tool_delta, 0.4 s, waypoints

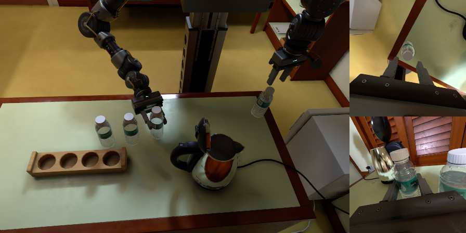R -26 669 471, 43 9 -90, -90 0 -43, 45. L 405 562 608, 0 100 0, -93 0 -38, 48. Camera 1568, 4 80 60, 100 -5 0

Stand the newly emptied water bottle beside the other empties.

R486501501500500500496 L500500543501499500500
